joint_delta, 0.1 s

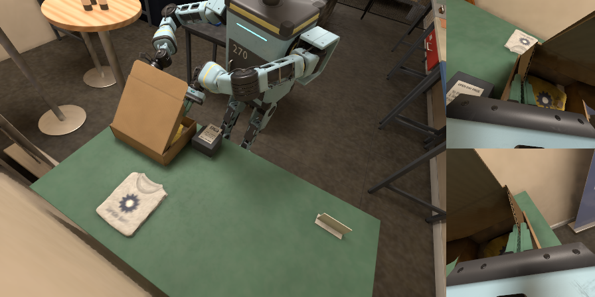R joints 51 66 -68 116 -6 -37 90, 530 -302 198, 92 18 -36, 14 -98 -14, 3. L joints 96 -6 -115 98 39 -103 138, 456 -29 196, 80 28 -53, 40 -91 12, 3. Torso joints 516. Base. Camera 856 548 900, -46 -36 -81, -72 69 10

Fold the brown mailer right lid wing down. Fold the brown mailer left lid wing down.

R448495525492414510561501 L482482479492476480527501 B500500500
